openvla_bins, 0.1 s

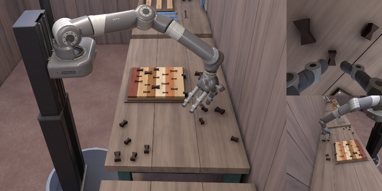R 337 39 1625, -3 82 57, -83 29 -47, 23, tips 0 -24 176, 30 125 157, 0 22 178, -30 125 157. Base. Camera 1077, -4 -80 -60

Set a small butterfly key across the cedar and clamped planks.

128 128 128 128 128 128 38 128 128 128 128 128 128 128 128 128 128 128 128 128 128 128
